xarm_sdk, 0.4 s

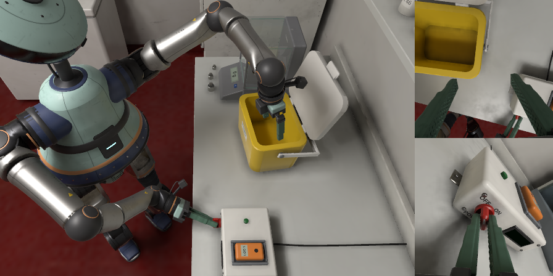R 498 103 39, 85 42 -31, 51 -51 70, 11. L 490 363 328, 9 20 -98, 91 -42 -1, 80. Camera 747 -179 1030, -42 42 -80, 72 70 0
right.set_servo_cartesian([497.8, 103.0, 38.9, 113.8, -40.5, 100.5])
right.set_gripper_position(115)
left.set_servo_cartesian([489.6, 363.3, 328.2, -179.7, -12.6, 65.0])
left.set_gripper_position(850)

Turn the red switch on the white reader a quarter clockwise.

right.set_servo_cartesian([497.3, 103.5, 39.1, 116.9, -43.8, 98.4])
right.set_gripper_position(0)
left.set_servo_cartesian([489.8, 363.6, 327.7, -179.7, -12.5, 65.0])
